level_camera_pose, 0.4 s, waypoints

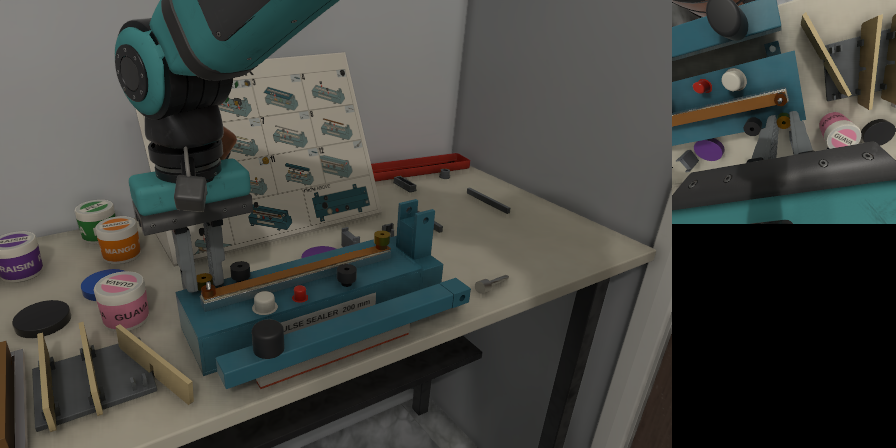R -145 310 493, 1 100 0, -87 0 -48, 18. Camera 379, 0 45 89, 100 0 0
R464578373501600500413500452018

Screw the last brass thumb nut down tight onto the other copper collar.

R464570372500600500427500432000
